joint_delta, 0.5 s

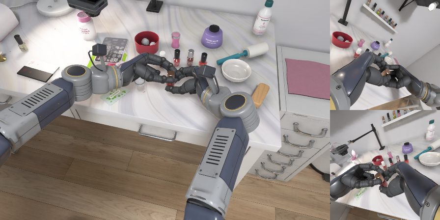R joints 58 47 -54 62 95 -60 -2, 608 -284 103, 10 84 -54, 99 -10 2, 19, tips 15 29 124, 24 63 126, 6 64 125, -10 40 65, -21 39 59. L joints -60 63 83 47 22 -37 -15, 608 -278 135, 3 -96 -27, -100 -3 0, 14, tips 15 -31 125, 23 -60 125, 6 -61 125, -10 -43 55, -22 -42 50. Torso joints 508. Camera 168 -367 585, 58 13 -81, 24 -97 1

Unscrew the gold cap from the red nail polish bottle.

R589414429670312645727484t501512497i499493498m500495498r500500494l500500496 L397492520546578709481487t501487496i499504499m500505498r500500500l500500500
